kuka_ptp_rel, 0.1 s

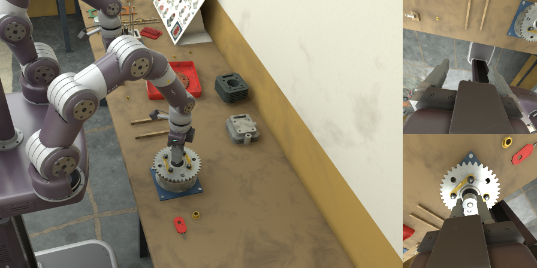R joints -20 27 32 90 0 32 52, 432 -52 131, 0 0 -100, -54 -84 0, 33. L joints 8 -19 22 126 0 50 -8, 285 221 311, 1 1 -100, -1 -100 -1, 94. Torso joints 798. Base. Camera 88 -1007 1199, 29 66 -69, 94 -32 9

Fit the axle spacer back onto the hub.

R: PTP_REL {A1 -0.06, A2 0.25, A3 0.15, A4 -0.07, A5 0.00, A6 -0.33, A7 0.06}
R: GRIP(23.2)
